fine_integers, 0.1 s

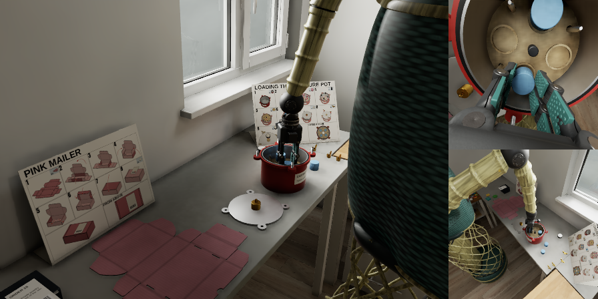R 636 -158 120, -4 3 -100, -44 -90 -1, 33. Base. Camera -343 756 810, 76 -49 -44, -54 -84 0
63577,-15788,11990,-30369,7118,782,3333,0,0,0

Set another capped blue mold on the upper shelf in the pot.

63504,-15878,11764,-30377,7118,792,3038,2,0,3
